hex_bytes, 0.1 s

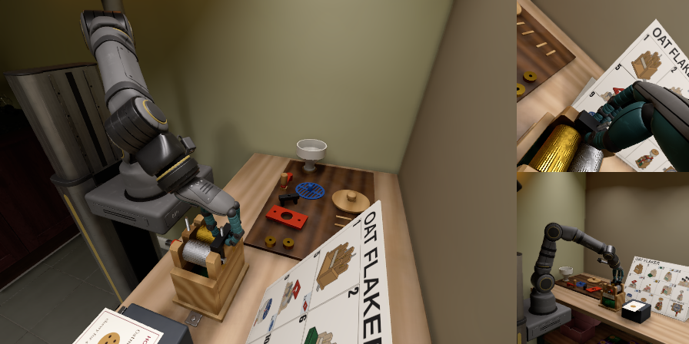R -64 300 299, 3 100 4, 91 -2 -42, 17, tips 12 22 105, 17 50 107, 4 52 105. Base. Camera 453, -1 51 86, 100 2 0

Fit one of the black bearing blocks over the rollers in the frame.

8087FE7758018017E485C7FF7C58007FD83D80080084D801800800800
